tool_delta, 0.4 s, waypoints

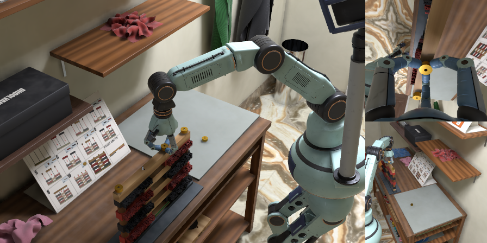R -69 1005 1141, 0 100 -1, -62 0 79, 20, tips 0 -19 132, 16 8 131, -16 8 132. Base. Camera 1289, 0 61 79, 100 1 0

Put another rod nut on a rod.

R501500500500500610485t500504498i494498496m507495495 B500500500
